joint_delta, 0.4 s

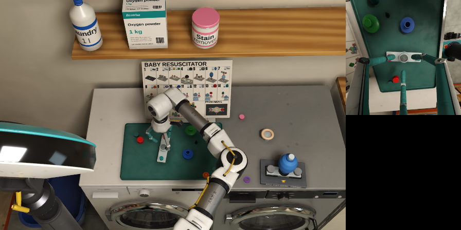R joints 85 35 -81 79 -97 94 79, 598 -129 91, 0 0 -100, -82 57 0, 55, tips 0 -34 200, 29 17 199, -30 17 200. Torso joints 362. Base. Camera -194 -260 1564, 54 5 -84, 4 -100 -4

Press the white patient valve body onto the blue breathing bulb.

R486495495494492485497501t500500500i500500500m500501500 B500500500
